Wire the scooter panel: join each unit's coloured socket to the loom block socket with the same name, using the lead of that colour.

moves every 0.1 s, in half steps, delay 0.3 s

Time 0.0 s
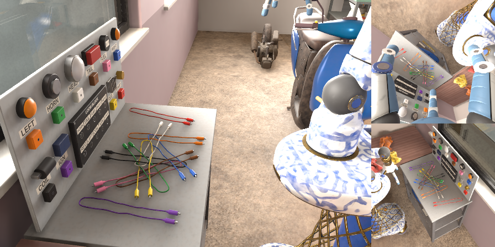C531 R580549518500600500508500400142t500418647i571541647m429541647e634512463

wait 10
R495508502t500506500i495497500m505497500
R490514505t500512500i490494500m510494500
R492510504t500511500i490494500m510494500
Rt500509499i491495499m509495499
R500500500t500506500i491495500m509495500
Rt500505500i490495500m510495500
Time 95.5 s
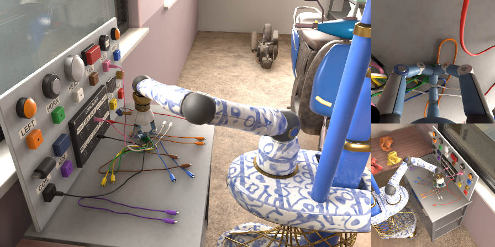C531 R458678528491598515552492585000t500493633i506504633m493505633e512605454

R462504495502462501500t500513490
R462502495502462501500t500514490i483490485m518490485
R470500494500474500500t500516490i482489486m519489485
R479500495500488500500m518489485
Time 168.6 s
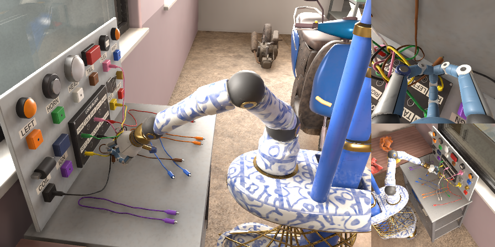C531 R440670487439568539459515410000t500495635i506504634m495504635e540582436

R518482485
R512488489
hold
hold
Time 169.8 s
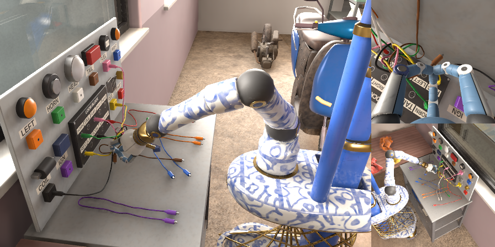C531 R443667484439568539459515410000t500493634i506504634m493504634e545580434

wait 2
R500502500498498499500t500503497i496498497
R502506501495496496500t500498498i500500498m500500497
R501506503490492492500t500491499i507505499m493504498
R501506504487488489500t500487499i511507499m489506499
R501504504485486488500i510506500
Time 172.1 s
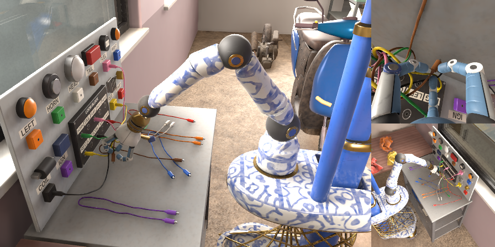C531 R439671488446583511479498402023t500481632i517510632m483510632e536568469

hold
hold
hold
hold
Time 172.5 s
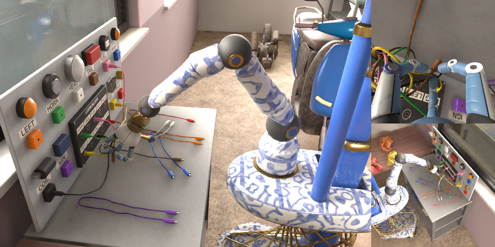C531 R439671487446583511479498402023t500481632i517510632m483510632e536568469

hold
hold
hold
hold
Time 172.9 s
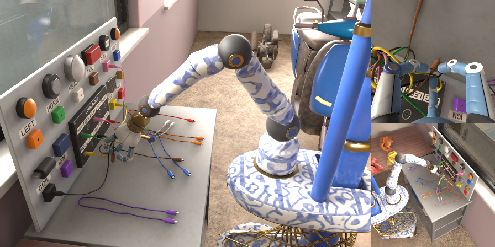C531 R439671487446583511479498402023t500481632i517510632m483510632e536568469

hold
R497498501499502497500
R495498502499506496500
R490498503498510493500
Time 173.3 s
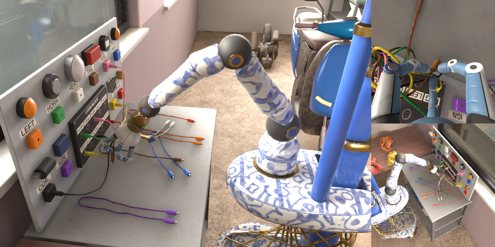C531 R439671487446583511479498402023t500481632i517510632m483510632e536568469

R489498502498514493500
R490498503499512496500m500499500
R493498502499506496500
hold
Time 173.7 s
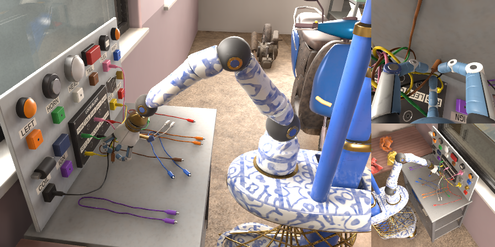C531 R438670488449585512475498403023t500481632i517510632m483510632e535570466

Rm500500501
hold
hold
hold
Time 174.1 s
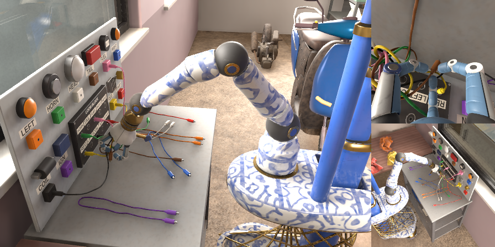C531 R437670488452587514469498405022t500481632i516510632m483509632e533572464

hold
hold
hold
hold
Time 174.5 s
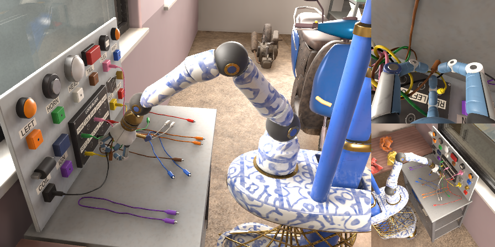C531 R437670488452587514469498405022t500481632i516510632m484509633e533572464

hold
Rt500505500i496497500m505497500
hold
Ri496497500m505497500
Rt500504500i496498500m505497499
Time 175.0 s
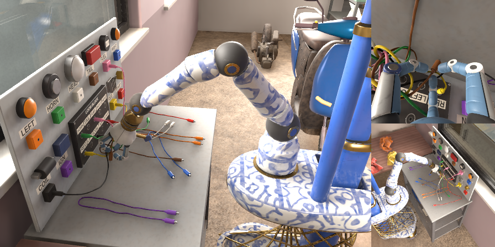C531 R437670488452587514469498405022t500481632i516510632m484509633e533572464

Rt500504500i496498500m505497499
Rt500504500i496498500m504497500
Rt500504500i496498500m504498500
Rt500505500i496498500m504497500
